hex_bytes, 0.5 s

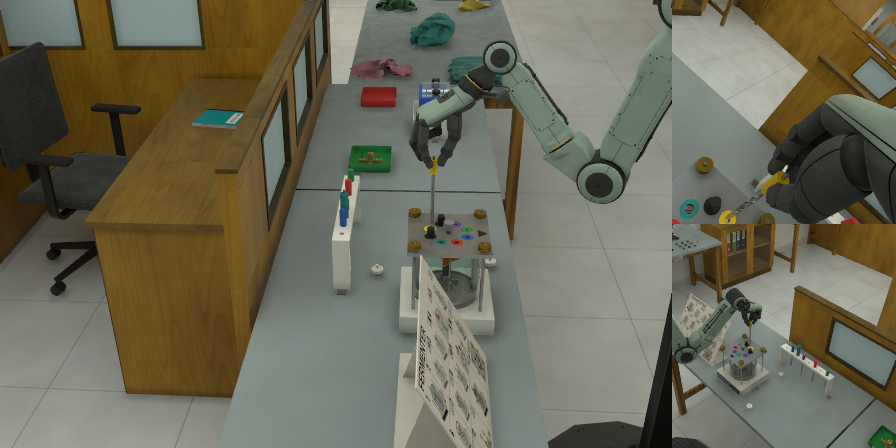R 200 755 1637, -7 100 -2, -99 -7 -9, 8, tips 20 43 148, 31 70 150, 8 70 149, -13 52 67. Base. Camera 1151, -1 49 87, 100 3 0

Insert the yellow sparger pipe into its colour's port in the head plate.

7D480491A7F8822800FFF800800800800800800800800800800800800800800800
